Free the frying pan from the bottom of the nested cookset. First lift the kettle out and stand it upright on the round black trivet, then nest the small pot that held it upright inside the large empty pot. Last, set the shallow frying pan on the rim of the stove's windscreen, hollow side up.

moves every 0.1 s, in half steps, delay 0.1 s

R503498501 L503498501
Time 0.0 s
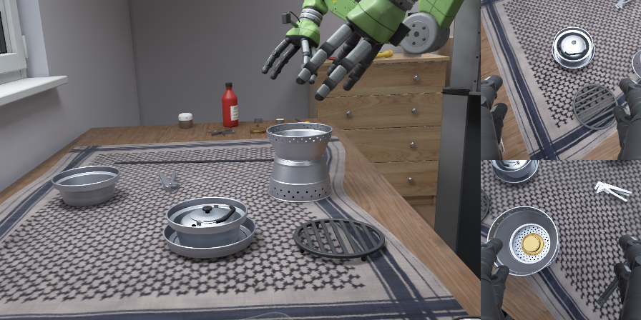C516 R532535582459586470439498579126t518426647i518574647m482574647r482426647e612511555 L536524447443578526545504589126t518574647i518426647m482426647r482574647e634493472

R495498498t500506500i500494500m500494500r500506500 L506500494497498499500
R484500495t500512500i500489500m500489500r500511500 L510500485495494496500
R465500490t500511500i500489500m500489500r500511500 L517502470491486492500
R445498483500502500500t500509499i500490499m500490499r500510499 L526504453483480487500
R429498476501502497500t500506500i500489500m500489500r500511500 L536506438479474482500
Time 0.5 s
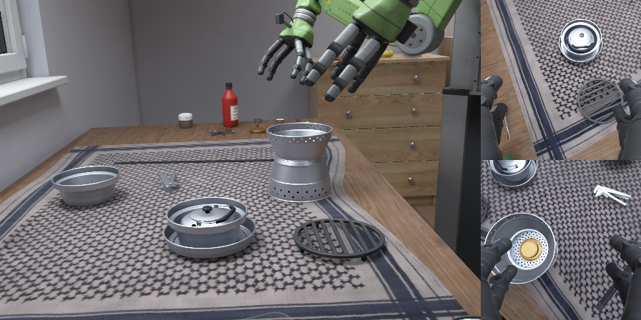C516 R526535580459586470439498579108t518438647i518562647m482562647r482438647e610512558 L538525441445582517539507592126t518574647i518426647m482426647r482574647e634493472

R417498467t500505500i500489500m500489500r500511500 L541504426475468480500
R410498454502502499500t500505500i500488500m500488500r500512500 L539506427473466481500
R414498445t500507500i500489500m500489500r500511500e439510523 L534506435475470484500e499498503
R422496439500502500500t500508500i500489500m500489500r500511500e466508510 L527504450480478488500e497504502
R427496431500502500500t500508500i500488500m500488500r500512500 L520502466486484492500e496506500
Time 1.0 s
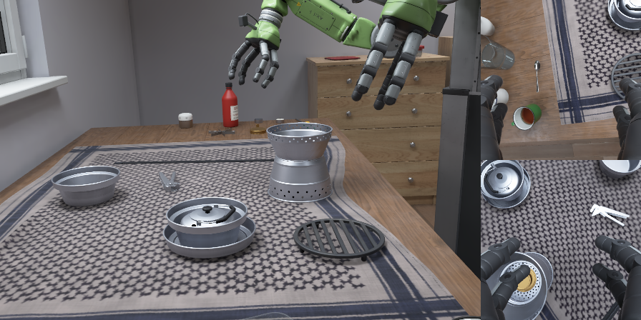C516 R503535568461587472440499580081t518448647i518545647m482545647r482455647e596514567 L548527422459590485515523596126t518574647i518426647m482426647r482574647e635492473

R433494423502502499500t500509500i500488500m500488500r500512500 L514500480493490495500
R440496419t500509500i500488500m500488500r500512500 L508500493496496497500
R447500415500502500500t500509500i500488500m500488500r500512500
R454502411500502500500t500511500i500489500m500489500r500511500
R461506407500502500500t500512500i500494500m500494500r500506500
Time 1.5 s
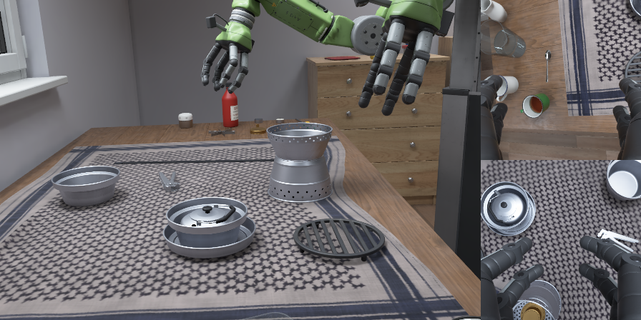C516 R486535546462589473441499581050t518462647i518528647m482528647r482472647e581511566 L550527418463590478511528596126t518574647i518426647m482426647r482574647e635493473

R467512404500502500500t500512500i500496500m500496500r500504500
R475516402500502500500t500503499i500494498m500494498r500506498
R481516401499502498500t500510497i500482494m500482494r500518494
R488516401499502498500t500504500i500501500m500501500r500499500
R492516401500502500500t500507499i500494499m500494499r500506499
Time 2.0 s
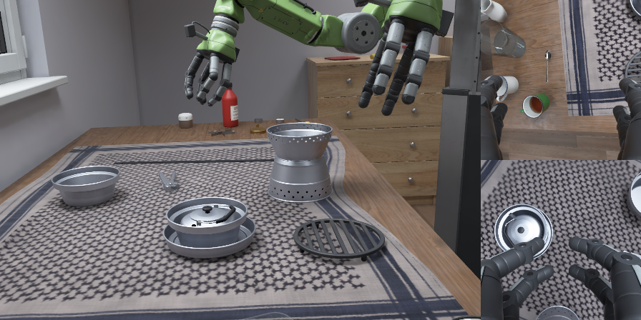C516 R477539520464590475443500582020t518477645i518513644m482513644r482487644e571509558 L550527418463590478511528596126t518574647i518426647m482426647r482574647e635493473

R499518400500502500500t500499502i500509503m500509503r500491503
R505518399500502500500t500499501
R509514406502502499500
R509512419
R509510438
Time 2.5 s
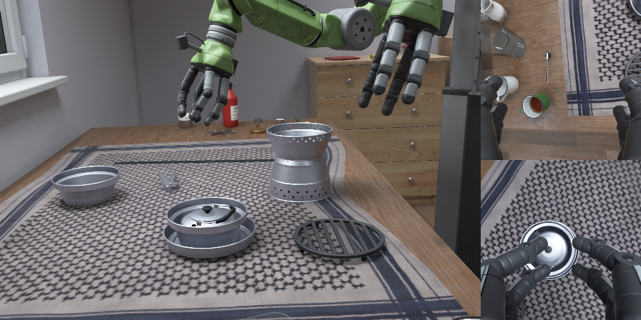C516 R477544493464591477444499583027t518478647i518521647m482521647r482479647e565507546 L550527418463590478511528596126t518574647i518426647m482426647r482574647e635493473

R507506459497500499500
R504500479
R502498495500500500500
R503500501
hold
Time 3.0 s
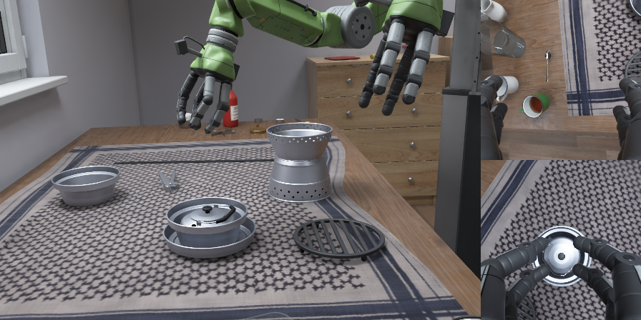C516 R478546485465591477444500583028t518478647i518522647m482522647r482478647e563505542 L550527418463590478511528596126t518574647i518426647m482426647r482574647e635493473

hold
hold
hold
R504496503 L505498502
hold
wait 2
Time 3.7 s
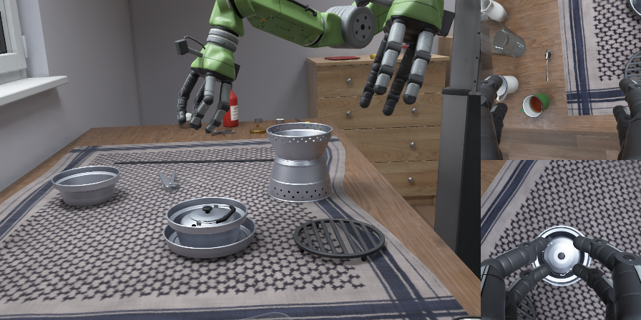C516 R478546485465591477444500583028t518478647i518522647m482522647r482478647e563505542 L551527418463590478511528596126t518574647i518426647m482426647r482574647e635493473

Re496520497 L503500501
R503506501e495526496 L503508501
R503520501e496532497 L503522501
R503534501e499538498 L503534501e499532498
R503544501e497546499 L502544499e496542497
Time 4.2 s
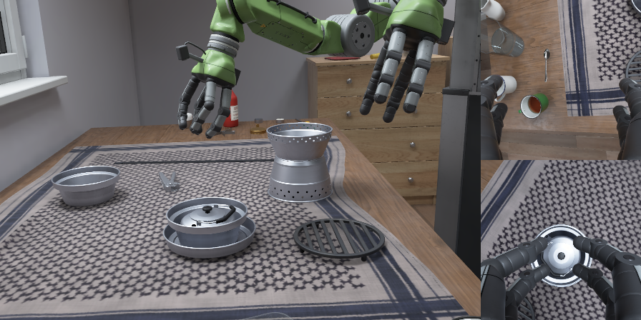C516 R478549485465591477444500583028t518478647i518522647m482522647r482478647e563510541 L551531418463590478511528596126t518574647i518426647m482426647r482574647e635496473

R503554501e499552498 L503556501e496552497
R503560501e500552500 L503560501e499554498
R503554501e499548498 L503554501e499550498
R503546501e499546498 L503546501e497546499
R503538501e496544497 L503540501e496542497
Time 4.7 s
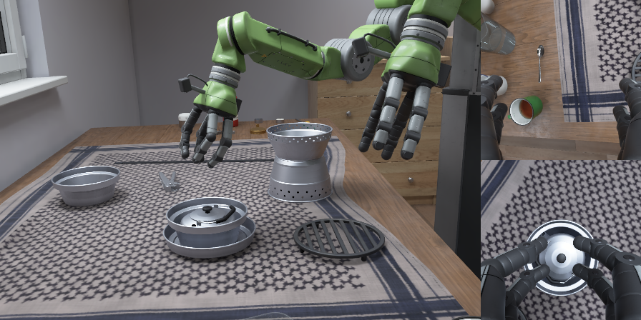C516 R478564485465591477444500583028t518478647i518522647m482522647r482478647e563523542 L551546418463590478511527596126t518574647i518426647m482426647r482574647e635509473

R503540501e497544499 L504542503e496544497
R500540500e496544497 L503542501e496544497
R501534502e496542497 L503536501e495540496
R503522501e496530497 L503522501e495530496
hold
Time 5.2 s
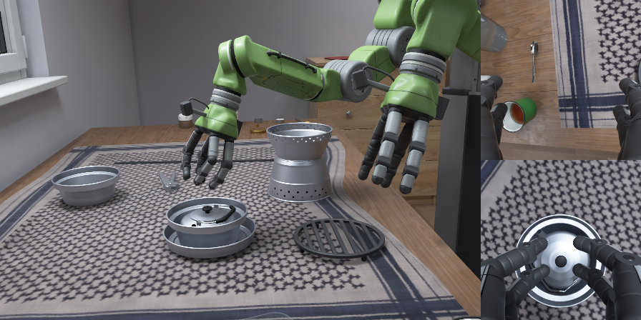C516 R478575485465591477444500583028t518478647i518522647m482522647r482478647e563536541 L551557418464590478511527596126t518574647i518426647m482426647r482574647e635521473

hold
hold
hold
hold
R500510500
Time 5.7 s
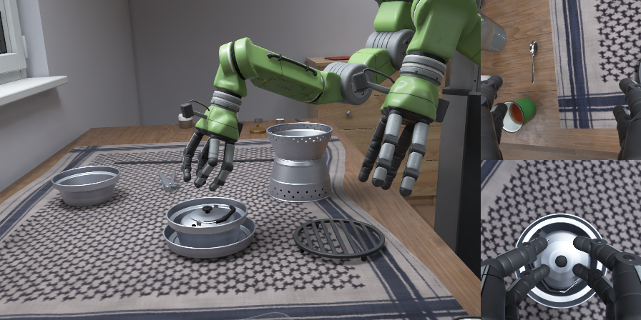C516 R478576485465591477444500583028t518478647i518522647m482522647r482478647e563537541 L551557418463590478511528596126t518574647i518426647m482426647r482574647e635523473

R500520500
R503532501
R503540501
R503540501
R503534501t500503500i500497500m500497500r500503500
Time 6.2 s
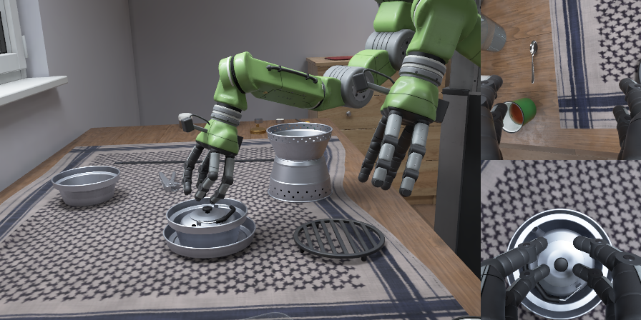C516 R478584485465591477444500583028t518478647i518522647m482522647r482478647e564539542 L551557418463590478511528596126t518574647i518426647m482426647r482574647e635523473

R503522501t500505500i500495500m500495500r500505500
R503510501t500505500i500495500m500495500r500505500
R502502499t500505500i500495500m500495500r500505500
Rt500505500i500495500m500495500r500505500
Rt500505500i500495500m500499500r500501500
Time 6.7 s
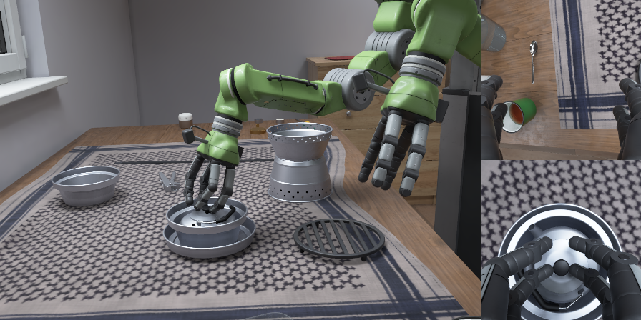C516 R478588485465591477444500583016t518484647i518516647m482517647r482483647e564541542 L551557418463590478511528596126t518574647i518426647m482426647r482574647e635523473

Rt500505500i500495500
Rt500505500i500495500m500500499r500500499
Rt500505500i500495500
Rt500505500i500494500
Rt500504500i500494500
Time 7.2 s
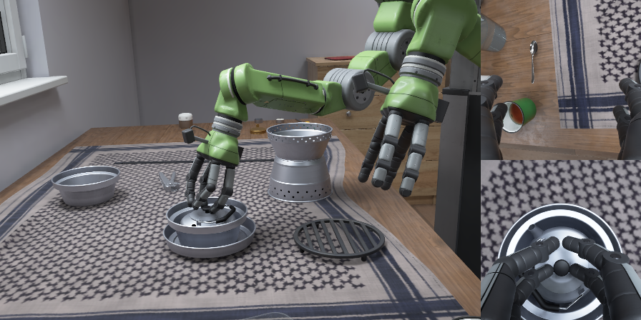C516 R478588485465591477444500583000t518492647i518509647m482518647r482483647e564541542 L551557418463590478511528596126t518574647i518426647m482426647r482574647e635523473

Rt500502498i500496497m500494498r500505498
Rt500502498i500495497m500493498r500507498
Rt500504498i500495497m500493498
Rr500507499
hold
R503494501
R503488501
R501476502r500506498
